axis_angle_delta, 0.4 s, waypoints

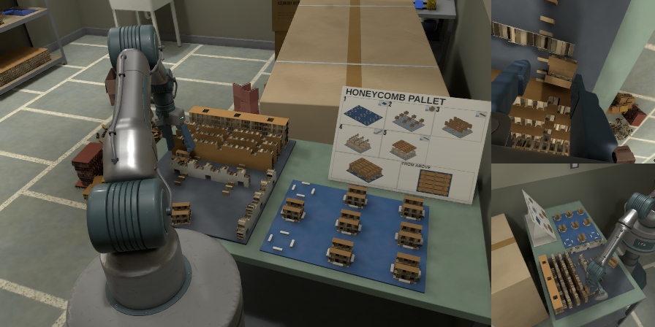R 633 -326 82, 0 0 -100, 84 55 0, 68. Base. Camera -543 114 872, 69 -43 -58, -56 -83 -5

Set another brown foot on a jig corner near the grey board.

position: 0.5 0.1 -0.2; rotation: 0.02 -0.07 -1.00 1.1
base: 0.0 0.0 0.0
